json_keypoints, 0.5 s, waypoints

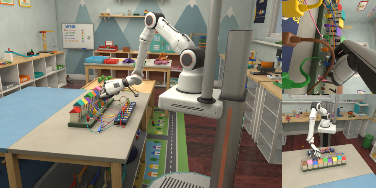R 705 -55 819, 76 -16 -63, 31 94 12, 0, tips 24 51 154, 26 81 157, 9 64 89, -15 61 79, -31 59 72. Base. Camera -274 1303 1338, 43 -86 -28, -89 -45 2
{"arm": {"points": [614.2, -35.5, 895.1, 701.9, -64.4, 817.8, 708.0, -45.6, 820.3], "thumb": [24.2, 51.1, 154.1], "index": [25.7, 80.6, 156.9], "middle": [9.0, 63.9, 88.9], "ring": [-14.7, 60.9, 79.3], "little": [-31.3, 59.2, 72.3]}, "base": [0.0, 0.0, 0.000]}

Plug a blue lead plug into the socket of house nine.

{"arm": {"points": [609.7, -34.9, 889.9, 697.4, -63.6, 812.5, 703.5, -44.8, 815.1], "thumb": [24.7, 55.8, 152.3], "index": [26.8, 76.3, 154.3], "middle": [9.0, 63.4, 88.9], "ring": [-15.1, 61.4, 78.9], "little": [-30.4, 58.8, 72.2]}, "base": [-0.1, -0.1, 0.000]}
